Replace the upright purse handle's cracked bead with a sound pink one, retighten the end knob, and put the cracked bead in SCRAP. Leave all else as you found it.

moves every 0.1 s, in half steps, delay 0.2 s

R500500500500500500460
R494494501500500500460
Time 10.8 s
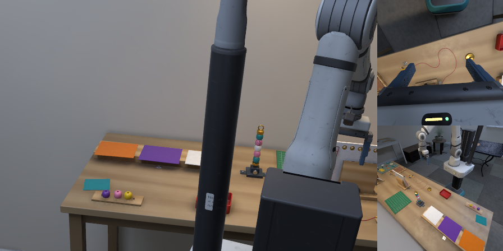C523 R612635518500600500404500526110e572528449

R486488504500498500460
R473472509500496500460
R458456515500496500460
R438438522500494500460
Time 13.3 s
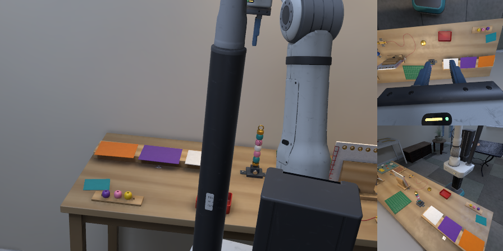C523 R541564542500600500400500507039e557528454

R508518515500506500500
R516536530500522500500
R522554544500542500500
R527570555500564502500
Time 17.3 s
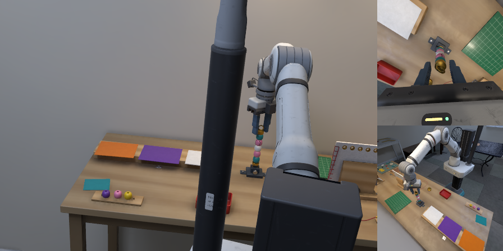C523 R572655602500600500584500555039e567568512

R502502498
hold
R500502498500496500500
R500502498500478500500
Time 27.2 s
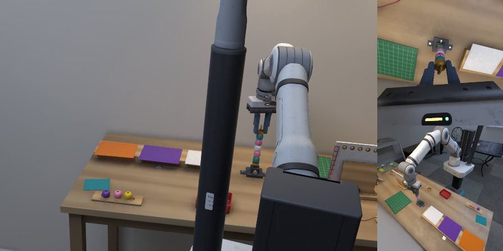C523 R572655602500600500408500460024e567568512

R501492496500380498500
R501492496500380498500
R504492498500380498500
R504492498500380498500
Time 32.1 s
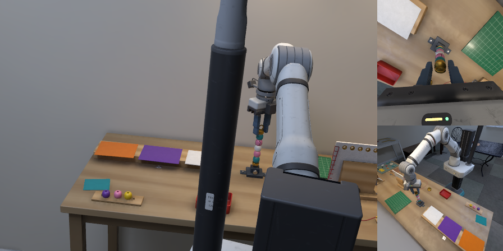C523 R572655601500600500584500554032e567568512

R500498498
hold
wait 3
R500498498498496500500
R500498498498476500500
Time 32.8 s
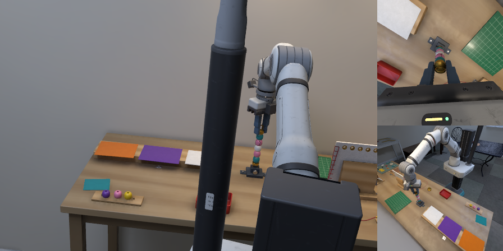C523 R572655601500600500584500554024e567568512

R500498498500452500500
R500498498500420500500
R500498498500398500500
R500496498500384500500
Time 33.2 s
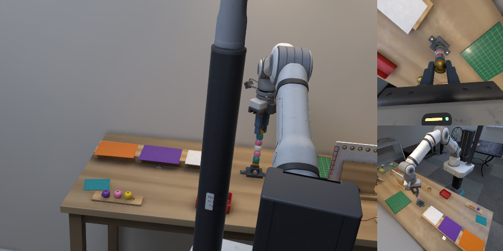C523 R572655601500600500563500577024e567568512

R500496498500382498500
R500496498500382498500
R500496498500382498500
R500496498498382500500
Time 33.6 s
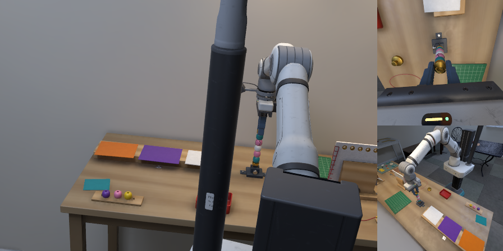C523 R572655601500600500487500599024e567568512

R500496498498382500500
R500494498500380498500
R500494498500380498500
R500494498500382498500
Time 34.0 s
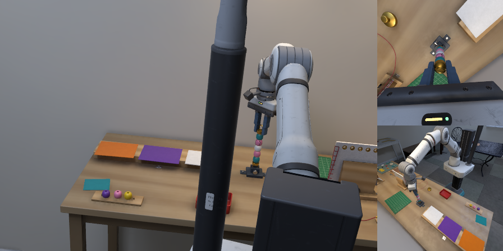C523 R572655601500600500418500558024e567568512

R500494498500382498500
R500494498500382498500
R500494498500382498500
R500492498500382498500
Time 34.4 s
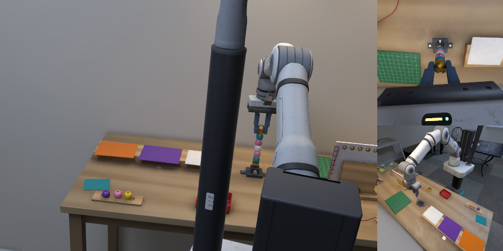C523 R572655601500600500402500479024e567568512

R500492498500380498500
R500492498500380498500
R500492498500382498500
R500492498500382498500
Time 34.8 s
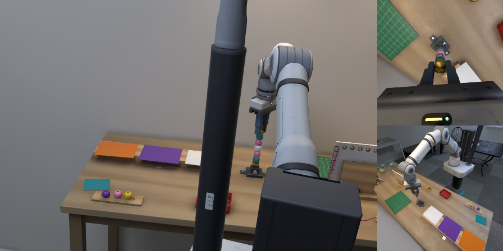C523 R572655601500600500459500409024e567568512

R500492498500382500500
R500490498500382500500
R500490498500384500500
R500490498500400500500
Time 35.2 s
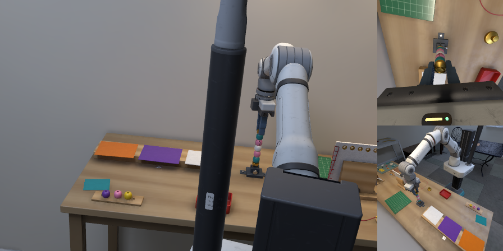C523 R572655601500600500529500404024e567568512

R500490498500422500500
R500490498500454500500
hold
hold
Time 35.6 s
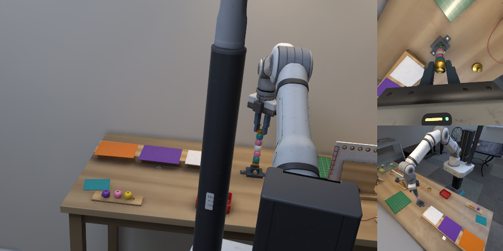C523 R572655601500600500575500434024e567568512

hold
R500494498500500500510
R500496498500500500509
hold
R500496498500504500500
R500502498500522500500
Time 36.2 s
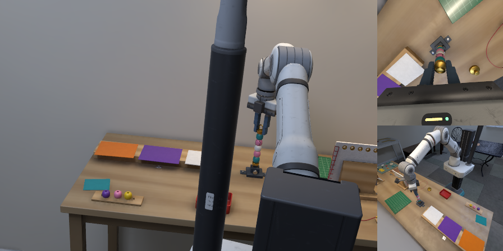C523 R572655602500600500576500435029e567568512

R500504500500548500500
R500502498500580500500
R500500498500604500500
R500500500500614500500
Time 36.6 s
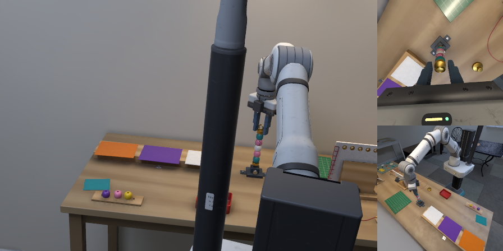C523 R572654601500600500560500420033e567568512

R500500500500618500500
R500500500500618500500
R500500498500618500500
R500500500500618500500
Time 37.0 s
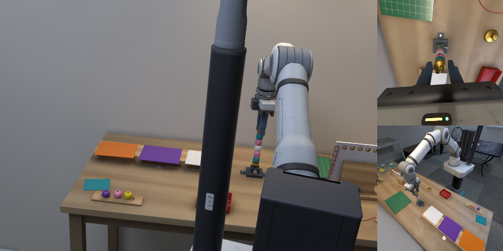C523 R572655601500600500485500401033e567568512

R500500500500618502500
R500500500500618502500
R502498498500620500500
R500498498500620500500
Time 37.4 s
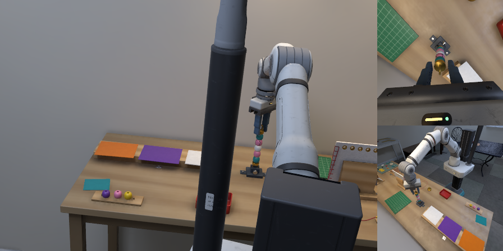C523 R572655601500600500417500444033e567568512

R500500500502618500500
R500500500502618500500
R500500500500618500500
R500500500500618502500
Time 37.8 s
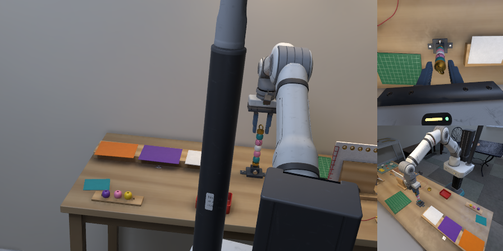C523 R572655601500600500403500523033e567568512

R500500500500618502500
R500498500500618502500
R500498498500618500500
R500500500500618500500
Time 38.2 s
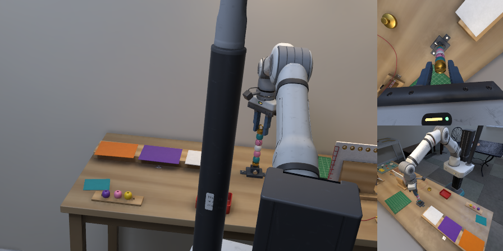C523 R572655601500600500451500587033e567568512

R500500500500618500500
R500500500502620500500
R500500500502616500500
R500498498500600500500
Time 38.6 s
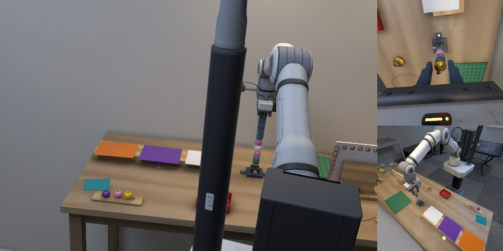C523 R572655601500600499531500595033e567568513

R500500500500578502500
R500500500500546500500
hold
R500498498500502500500
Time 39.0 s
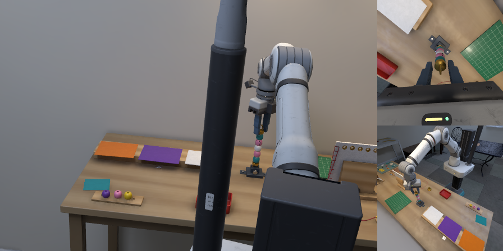C523 R572655601500600500582500557033e567568513

hold
hold
hold
R500500500500500500467
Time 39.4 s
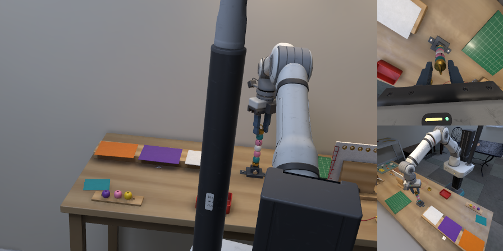C523 R572655601500600500584500555033e567568512

hold
hold
hold
hold
hold
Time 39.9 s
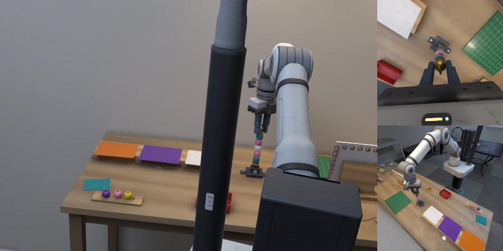C523 R572655601500600500584500555024e567568512

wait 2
R498500500500496500500
R498498500500478500500
R498498500500452500500
R498498500500420500500
R498498500500396500500
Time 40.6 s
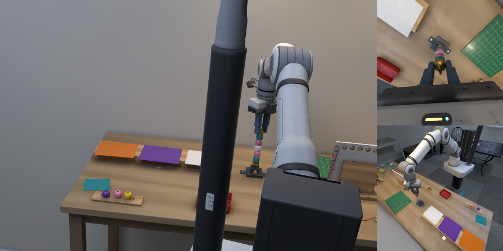C523 R572655601500600500574500567024e567568512

R498498500500384500500
R498498500500380500500
R498496500500380500500
R498496498500380500500
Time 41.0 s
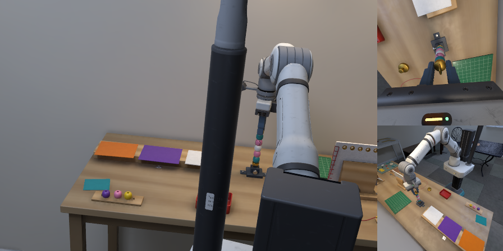C523 R573655601500600500508500600024e567568513

R498496498500380498500
R498496498500380498500
R498496498500382500500
R498496498498382500500
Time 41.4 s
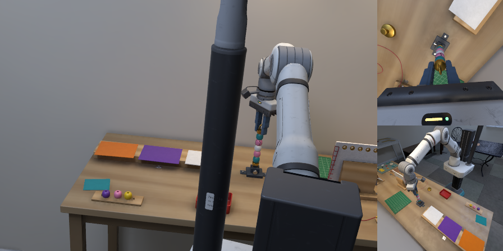C523 R572655602500600500432500573024e567568512

R499494496498380498500
R499494496500380498500
R499494496500380498500
R499494496500382500500
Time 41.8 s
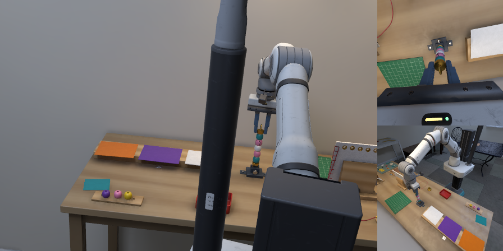C523 R572655602500600500400500500024e567568512

R499494496500382498500
R501494496500382498500
R502492498500380498500
R502492498500380498500
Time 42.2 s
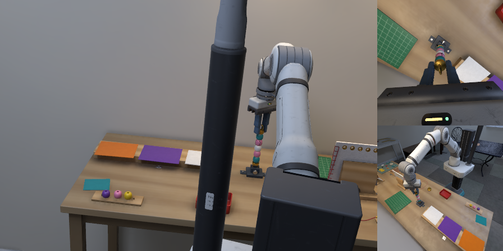C523 R572655602500600500432500426024e567568512

R502492498500382498500
R502492498500382498500
R502492498500382498500
R502496500500384498500
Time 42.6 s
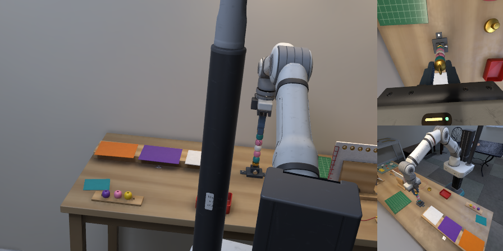C523 R572654601500600500509500400024e567568512

R500500500500400500500
R500500500500422500500
R500500498500454500500
hold
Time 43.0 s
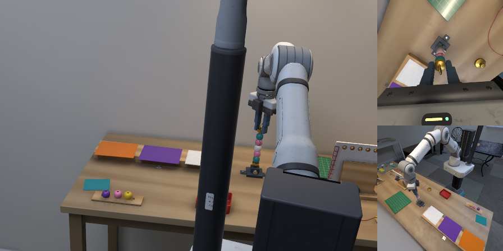C523 R572654601500600500571500429024e567568512

hold
hold
R500488500
R502476500
R517468494500508500500
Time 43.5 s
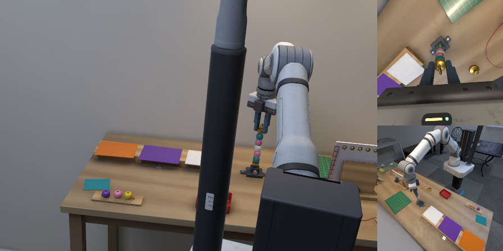C523 R572654601500600500576500435024e567568512

R535470488500518500500
R560482482500532500500
R574498479500544500500
R572526479500552500500
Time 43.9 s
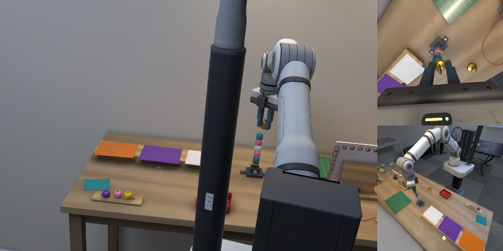C523 R577648600500600500571500429024e570565510

R558552483500556500500
R543584487500556500500
R533604492500556500500
R523614493500556500500
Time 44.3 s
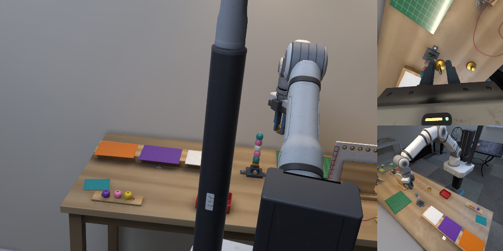C523 R590655596500600500540500409024e576566510

R516614496500554500500
R510612497500544500500
R506606499500532500500
R502586500500516500500
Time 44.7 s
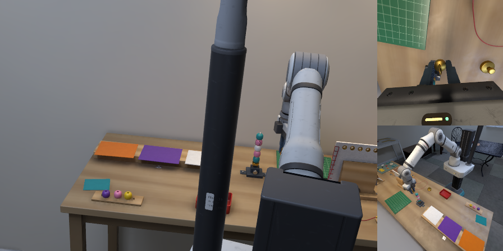C523 R595678595500600500503500400024e579576516

R500564500500506500500
R500540500
R500524500
R500510500
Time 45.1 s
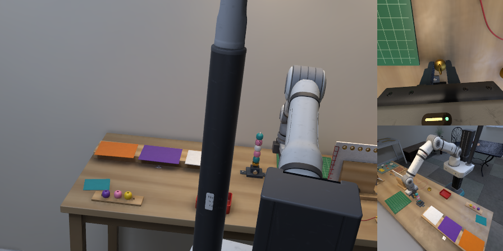C523 R595694595500600499492499400024e580584520

hold
hold
R498500498500500500515
hold
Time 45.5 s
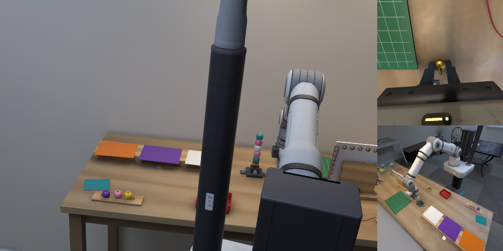C523 R595696595500600500492500400024e580584520

hold
R500496500
R502486500
R500472500
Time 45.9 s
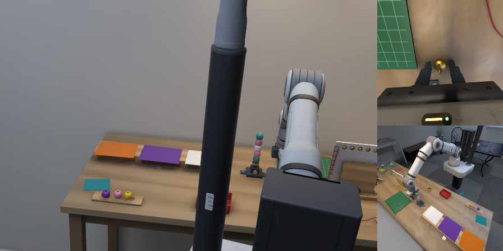C523 R595697595500600500492500400039e580584520

R500448498
R498424498
R498400500
R494386501
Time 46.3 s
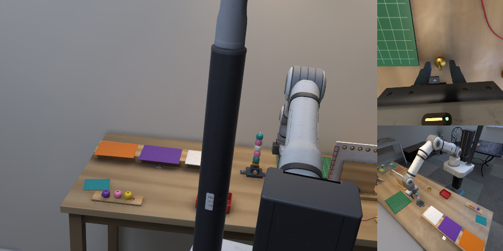C523 R595689595500600500492500400039e579579517

R486380504
R478382505
R465390510
R451404514
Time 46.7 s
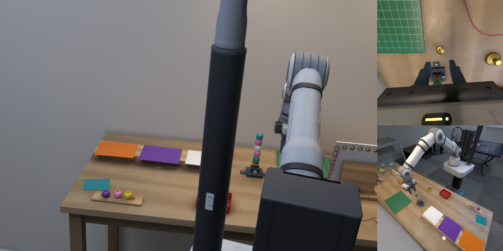C523 R593667595500600500492500400039e577568511

R434432518
R424462522
R428498521
R444526517
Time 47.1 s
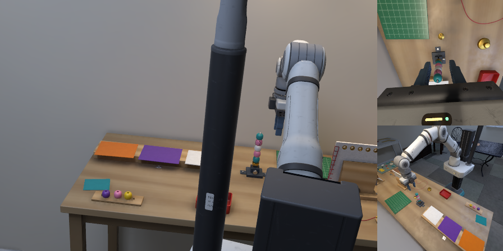C523 R582649598500600500492500400039e571565510

R467546508
R484550504
R496544501
R500532500
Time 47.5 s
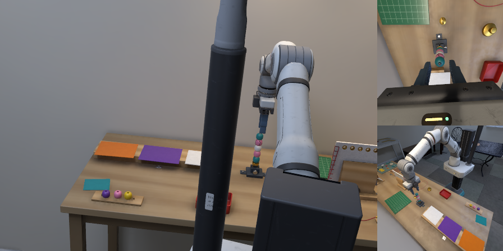C523 R572656601500600500492500400039e567569513

R500516500
hold
hold
hold
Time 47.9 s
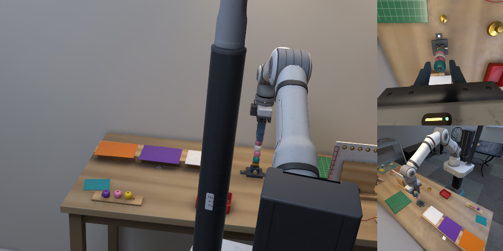C523 R572661601500600500492500400039e567570514

R502498500500500500461
hold
hold
hold
hold
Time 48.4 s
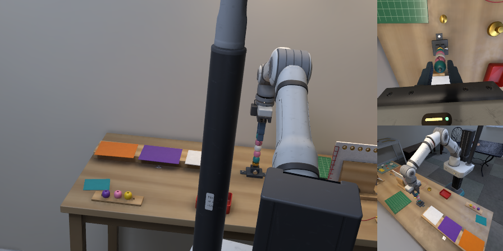C523 R572660601500600500492500400025e567570514

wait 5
R500494500
R500484500
R500464498
R500444498
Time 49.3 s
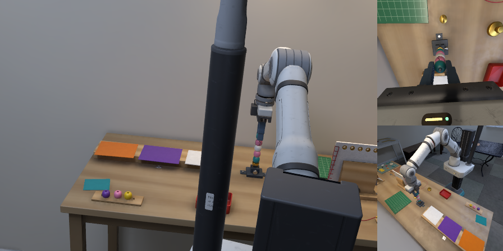C523 R572659601500600500492500400024e567570514

R495436495
R488448487
R476472473
R460498455
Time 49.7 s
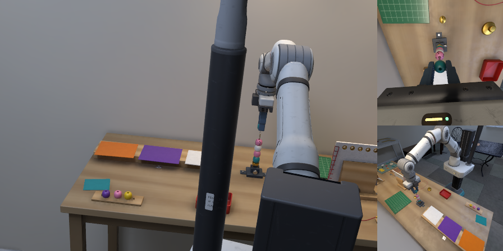C523 R571648600500600500492500400024e566565510

R450522442
R448544440
R457566449
R465590462
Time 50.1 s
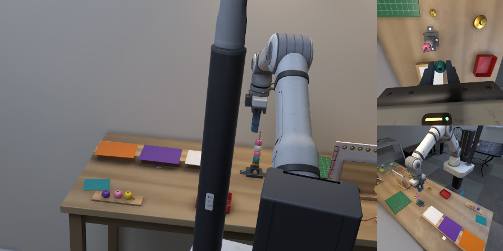C523 R561653589500600500492500400024e562557504

R476606473
R484614482
R490614487
R493612493
